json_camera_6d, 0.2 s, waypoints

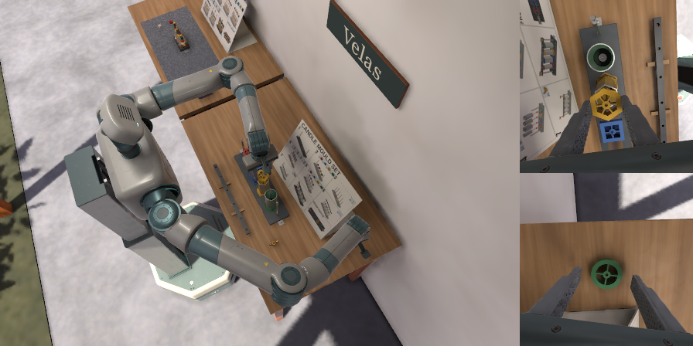R 347 303 1438, 6 44 89, -96 27 -7, 82. L 11 6 1454, 6 45 89, -90 41 -14, 48. Base. Camera 2335, -6 -45 -89
{"right": {"position": [0.347, 0.303, 1.438], "rotation": [0.272, 0.854, -0.443, -0.960, 0.269, -0.071], "gripper": 0.082}, "left": {"position": [0.011, 0.006, 1.454], "rotation": [0.432, 0.794, -0.427, -0.900, 0.413, -0.142], "gripper": 0.048}, "base": [0.000, 0.000, 0.000]}

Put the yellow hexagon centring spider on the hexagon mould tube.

{"right": {"position": [0.347, 0.304, 1.438], "rotation": [0.272, 0.854, -0.444, -0.960, 0.269, -0.071], "gripper": 0.082}, "left": {"position": [0.010, 0.009, 1.463], "rotation": [0.435, 0.793, -0.426, -0.898, 0.415, -0.144], "gripper": 0.038}, "base": [0.000, 0.000, 0.000]}
